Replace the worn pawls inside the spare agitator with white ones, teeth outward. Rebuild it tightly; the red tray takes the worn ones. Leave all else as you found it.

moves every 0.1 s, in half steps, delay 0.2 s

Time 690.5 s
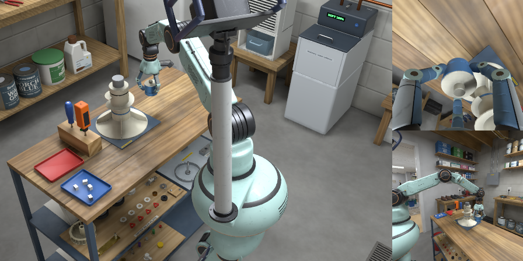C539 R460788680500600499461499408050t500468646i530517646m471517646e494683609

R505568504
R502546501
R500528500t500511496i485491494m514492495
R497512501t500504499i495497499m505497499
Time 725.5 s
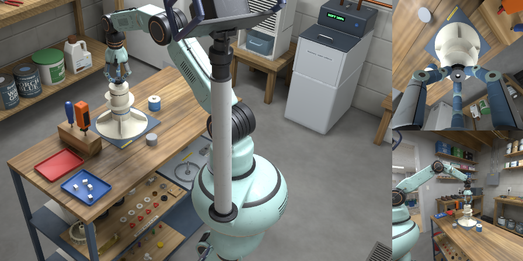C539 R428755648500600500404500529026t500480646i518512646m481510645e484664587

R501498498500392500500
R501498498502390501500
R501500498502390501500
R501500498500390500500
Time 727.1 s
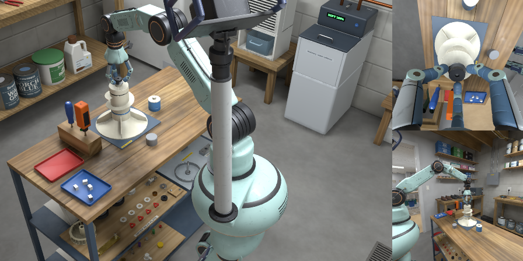C539 R428754648500600500548500412041t500471646i524514646m475514646e484664587

R500500500500606500500
R500500500500608500500
R500500500500610500500
R500500500500610500500
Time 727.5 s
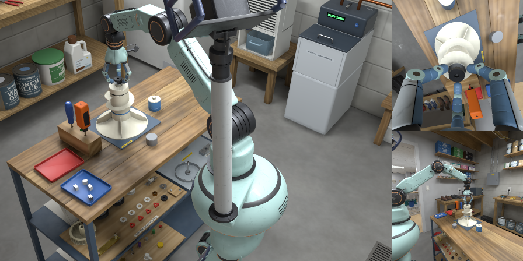C539 R428754648500600500495500400042t500471646i525514646m475514647e484664587

R499500502500608500500
R499500502500608500500
R500500500499608502500
R501500498499610502500
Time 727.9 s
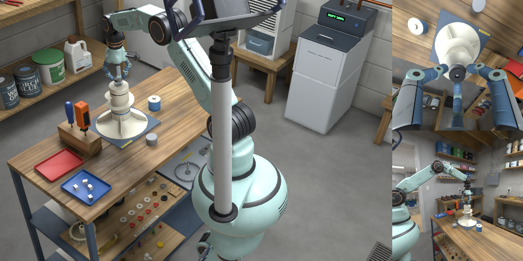C539 R428754648500600500422500437042t500471646i525514646m475514647e484664587

R500500500498610499500
R500500500498608499500
R500500500500608500500
R500500500500610500500
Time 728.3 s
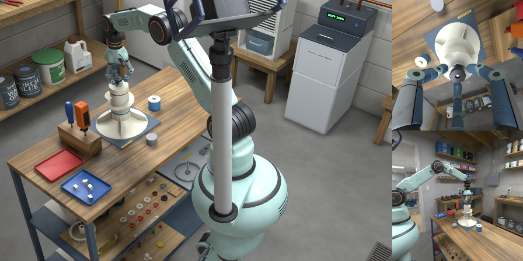C539 R428754648500600500401500515042t500471646i525514646m475514647e484664587

R500500500500610500500
R500500500500608500500
R500500500500608500500
R500500500500608500500
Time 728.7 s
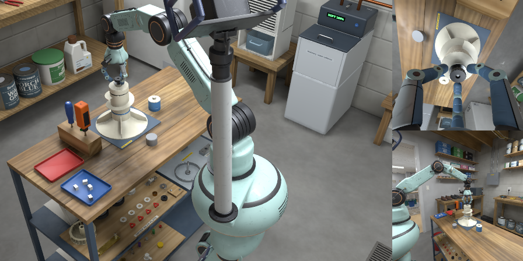C539 R428754648500600500445500584042t500471646i525514646m475514647e484664587

R500500500500610500500
R500500500500610500500
R500500500500610500500
R500500500500610500500
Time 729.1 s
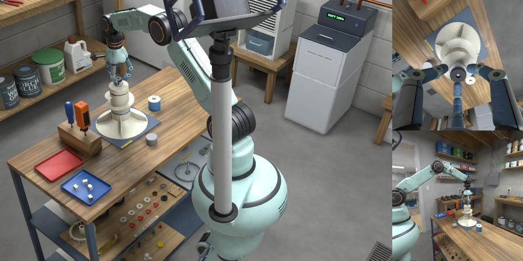C539 R428754648500600500525500597042t500471646i525514646m475514647e484664587

R500500500500610500500
R500500500500610500500
R500500500500608500500
R500500500500608500500t500505500i496498500m504498500
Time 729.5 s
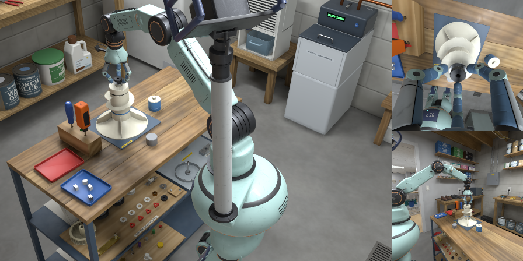C539 R428754648500600500589500546042t500471646i525514646m475514647e484664587

R500500500500610500500
R500500500500602500500t500505500i496498500m504498500
R500500500500562500500t500505500i496497500m504497500
R500500500500520500500t500505500i496497500m504497500
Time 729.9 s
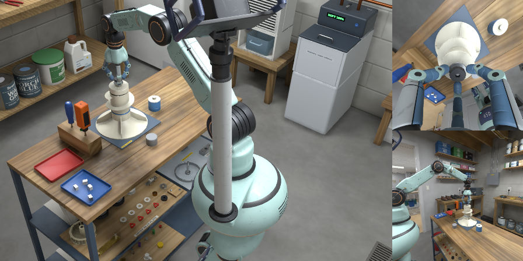C539 R428754648500600500594500465036t500474646i523513646m477513647e484664587

Rt500501499i498499499m502499499
Rt500505497i493496496m507496496
R500500500500492500500t500510495i487493493m512493493
R500498500500454500500
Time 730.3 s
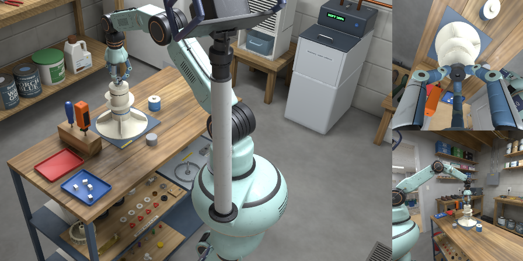C539 R428754648500600500581500441029t500477647i520511647m481511647e484664587

R500498500502412501500t500508497i491494496m508495496
R500498500502394501500i491493496m510496496
R501496498500392500500t500509497i490492495m512495495
R500498500500392500500t500510496i488491494m513494494
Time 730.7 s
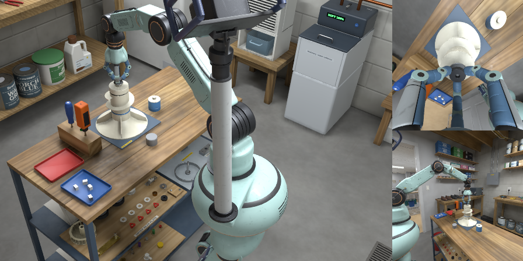C539 R428755648500600500596500472026t500479646i518512645m482509645e484664587

R500498500500390500500t500511496i486490493m513493494
R500496500500390500500t500511495
R500498500500392500500
R501498498500390500500
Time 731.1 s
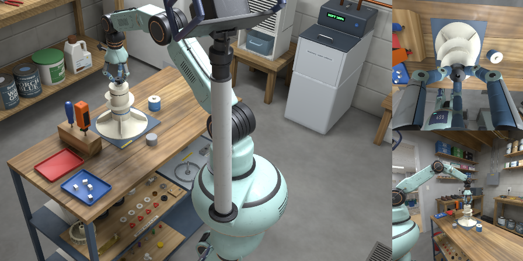C539 R428754648500600500585500552026t500479646i518511646m482510645e484664587

R501496498500390500500
R501496498500390500500
R501498498500392500500
R501496498500392500500
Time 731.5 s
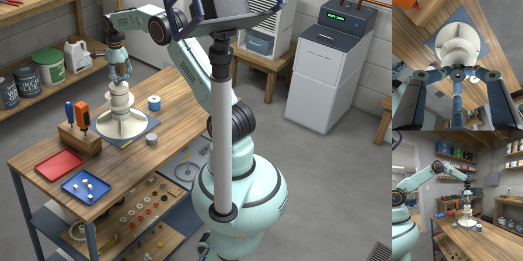C539 R428754648500600500518500598026t500479646i518512646m482510646e484664587

R501496498500390500500i487489492m514493493
R501496498500390500500
R501496498500390500500
R501496498500392500500
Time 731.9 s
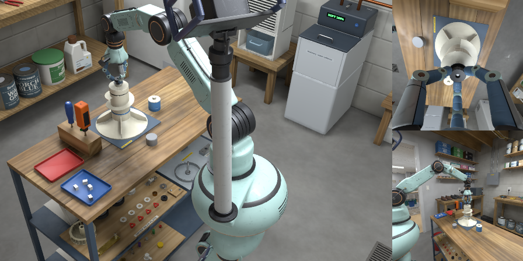C539 R428754648500600500440500580026t500479646i518512646m482510646e484664587

R501496498500390500500
R501496498500390500500
R501496498500392500500i488488493m515494493
R501496498500390500500
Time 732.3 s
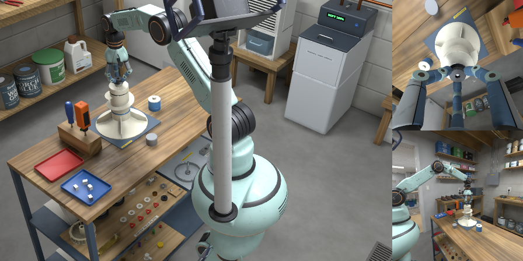C539 R428754648500600500400500508026t500479646i518511646m482510646e484664587

R501496498500390500500
R501496498500392500500
R501496498500392500500
R503496499502390501500
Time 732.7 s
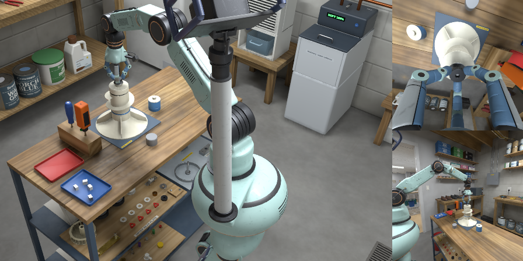C539 R428754648500600500427500432026t500479646i518511646m482510646e484664587

R503494499502396501500
R501496498500438500500
Ri487491492m512493493
R500502500500496500500t500509496i489492494m510494495
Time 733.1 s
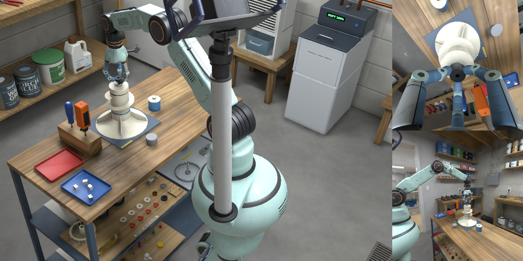C539 R428753648500600500499500400026t500479646i519510646m483510645e484663587

Rt500507497i491494495m507496497
hold
R502496501m507496497
R503484499
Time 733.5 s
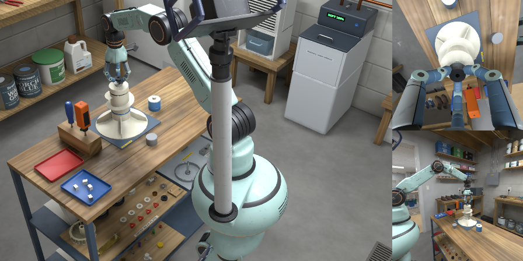C539 R428754648500600500509500400026t500478646i519510646m483510645e484664587

R503472493
R514468469
R525474441
R535498419
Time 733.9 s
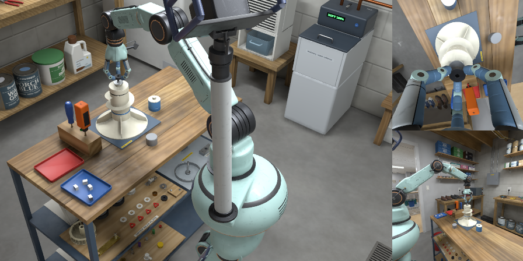C539 R428750648500600500509500400026t500478646i519510645m482510645e485662586

R537528409t500509497i489493495m509494496
R533558418i490494495m508495496
R530578430t500510496i489493494m510494495
R525592441t500511495i487491493m511493494
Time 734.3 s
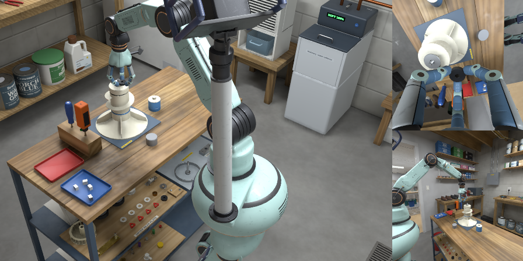C539 R435750632499600500509500400026t500478646i519510645m482510645e491650575

R520596448t500512495m512493494
R520598454
R518602458
R517602460
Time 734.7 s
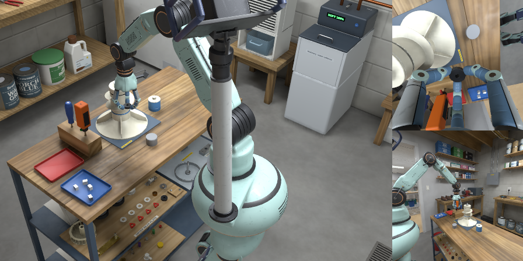C539 R441770618500600500509500400026t500478646i518510645m482509645e489649573

R517602460
R517600461500502500500
R515592465
R510574476
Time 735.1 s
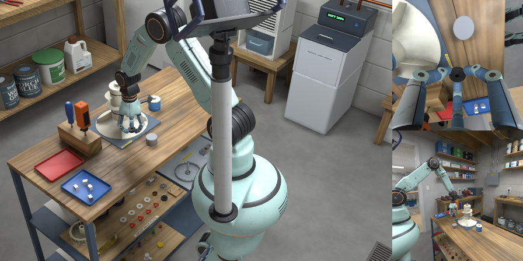C539 R445793608500600500509500400026t500479646i518510645m482510645e482657576

R506556485
R502538494t500510496i489492495m510494496
R501522498t500506498i494495498m505497498
R500510500t500502499i498498499m502499499
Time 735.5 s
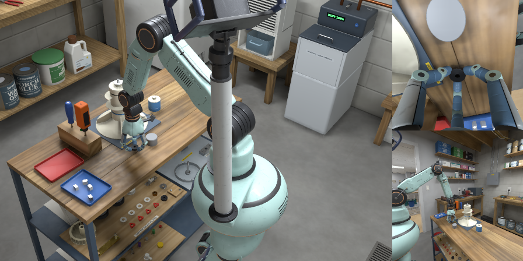C539 R447810603500600500508500400026t500479646i518510645m482510645e475667580

Rt500499500i501500500m499500500
Rt500497500i502501500m497501500
Rt500495500i504502500m496502500
Rt500489500i509506500m490506500
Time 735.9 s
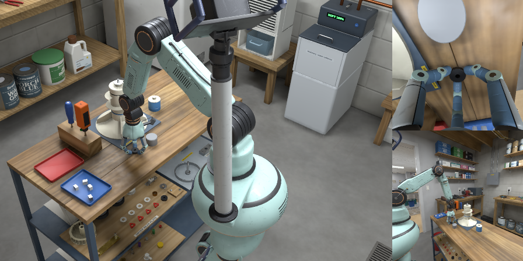C539 R448812602500600500508500400028t500478646i520511646m481510646e474669581

Rt500488501i511507501m489507501
Rt500488501i511507501m489507501
Rt500492501i509505501m492506501
Ri505503501m496503501
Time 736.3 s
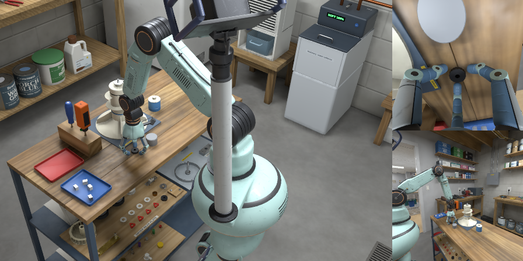C539 R448813602500600500508500400046t500468646i527515645m473515646e473669581

Rt500505499i494497499m506497499
Rt500512498i486492497m514492497
Rt500516496i482489494m518489494
R500498500i486492495m514492495
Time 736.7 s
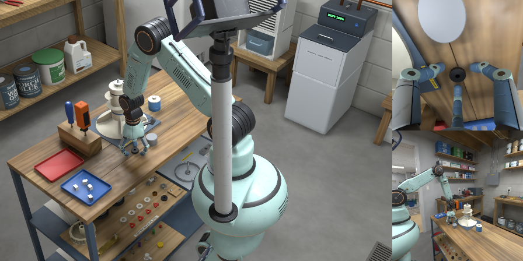C539 R448812602500600500508500400051t500466646i529517645m471517646e474669581

R500484500t500493503i509505504m491505504
R500466500t500487504i516509505m484509505
R499442502t500473502i529517503m471517503
R498420506t500471500i528516500m472516500
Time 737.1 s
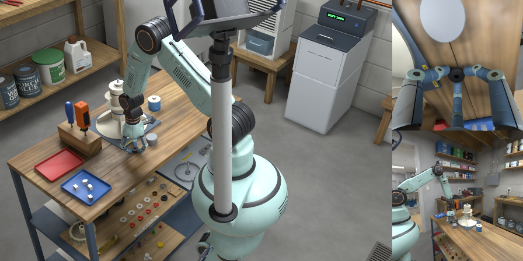C539 R448810602500600500508500400035t500472645i521512645m478512645e474668580

R494402513t500479499i519511499m481511499
R490390522i509505500
R487384529t500498500
R488386534
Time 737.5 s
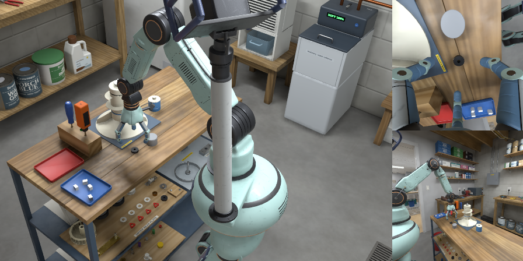C539 R446791605499600500508500400099t500442646i550529646m450529647e481657575

R485390539
R479394548
R473404562
R467418575
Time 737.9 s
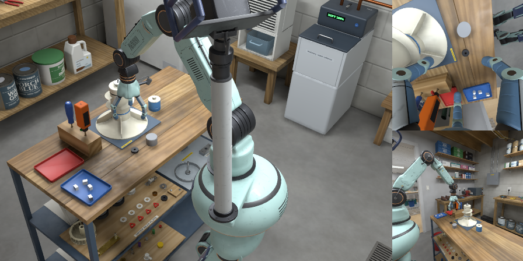C539 R443766613499600500508500400102t500441647i551529647m449529646e492646569

R460440592
R456464601500502500500
R456482601
R460494592
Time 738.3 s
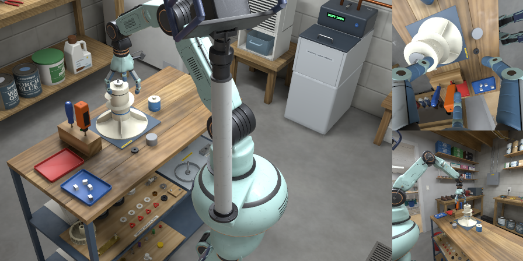C539 R436750630500600500508500400102t500441647i551529647m449529646e492648573

R472508564
R484518537
R493514517
R498506506
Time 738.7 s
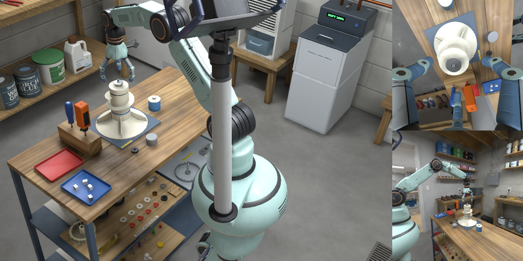C539 R428749647500600499507499400102t500441647i551529647m449529646e486660585

hold
hold
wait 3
R500514500
R500532500
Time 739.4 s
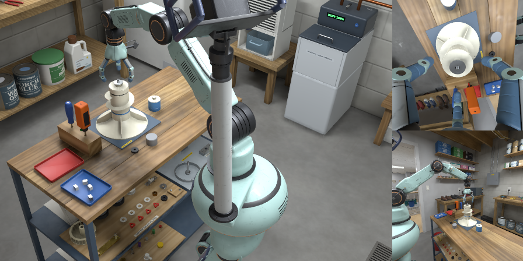C539 R428751648500600500507500400102t500441647i551529647m449529646e485663587

R500548500
R500554500t500504500i496498500m504498500
R498546499t500507500i494497500m507496500
R498532499t500503500i497498500m503498500
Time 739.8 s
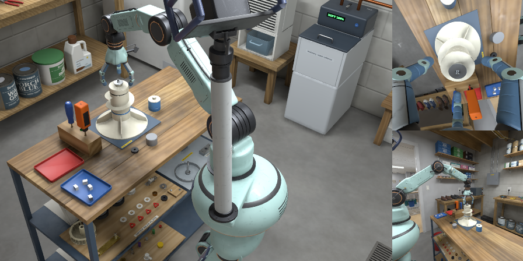C539 R428757648500600500507500400102t500441647i551529647m449529646e484665588

R501516498t500506500i492496500m509495500
Rt500499500i501500500m499501500
Ri501501500
Rt500501500i496498500m505497500
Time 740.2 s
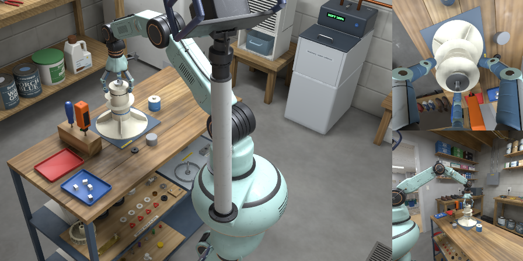C539 R428764648500600500507500400090t500447647i546527647m454526646e482667589

Rt500511500i490495500m508495500
Rm509495500
Rt500505499i494497499m506497499
Rt500510498i486491497m515491497
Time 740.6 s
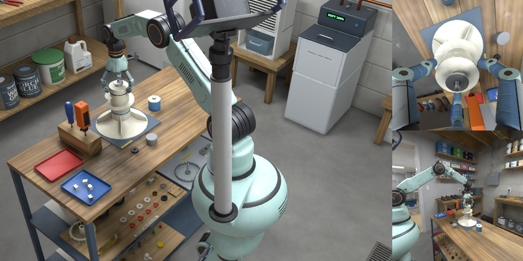C539 R428764648500600500507500400082t500450647i542524647m459524646e482667589

Rt500518496i477485493m524486493
Rt500520496i475485492m525485493
Rm524486493
Rt500520496
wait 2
R500484500
R500466500
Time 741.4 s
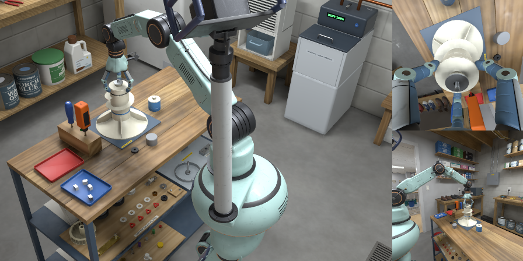C539 R428764648500600500507500400073t500454646i539522646m462521646e482667589

R500452500
R502446501
R502440501
R507438499
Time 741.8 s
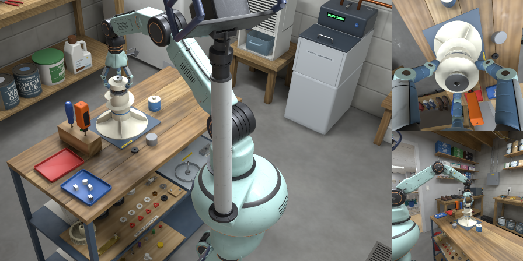C539 R428758648500600500507500400073t500454646i539522646m462522646e483665588

R535444494
R568458490
R584504486
R588552488
